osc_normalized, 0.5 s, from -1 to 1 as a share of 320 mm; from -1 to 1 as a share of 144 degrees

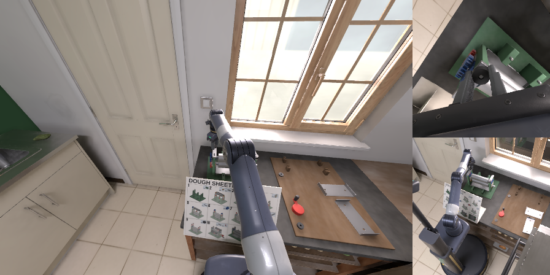R 703 178 203, -1 0 -100, 84 -54 -1, 27. Base. Camera 28 163 798, 78 8 -61, 10 -99 0

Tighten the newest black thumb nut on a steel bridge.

[-0.001, -0.002, 0.000, -0.002, 0.001, -0.408, 0.60, 0.000, 0.000, 0.000]
